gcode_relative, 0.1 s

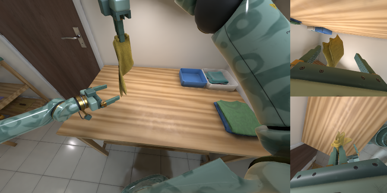R 605 -57 376, 14 -2 -99, -95 -29 -13, 5. L 561 46 146, 46 -85 -25, 88 48 0, 108. Base. Head -17 49. Camera 176 -23 508, 63 -19 -75, -29 -96 0

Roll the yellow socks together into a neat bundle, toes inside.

T1 G91 G1 X-2.5 Y-2.1 Z0.2 A0.0 B-0.1 C-7.8 S0.0
